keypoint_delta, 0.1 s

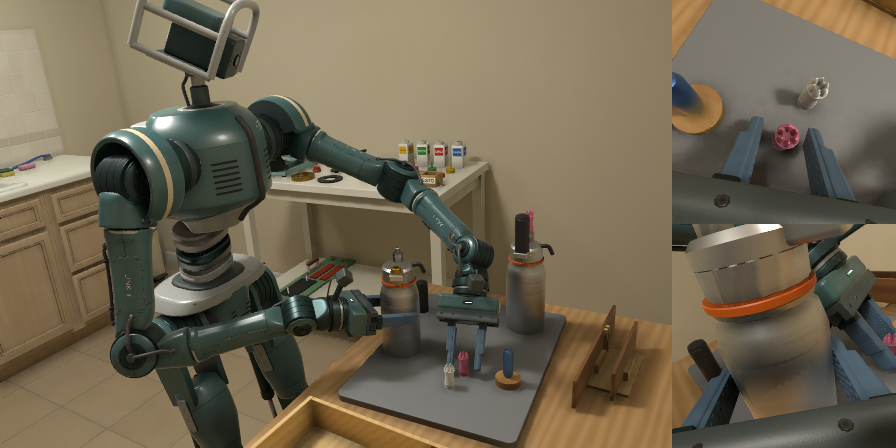R 84 528 1004, 95 16 28, 28 0 -96, 74. L 183 593 902, -22 78 -58, -94 -1 35, 38. Base. Camera 631, -3 32 95, 100 9 0

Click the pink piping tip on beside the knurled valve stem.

R500500500503500492498500508 L500500500500501499500500499 B500500500
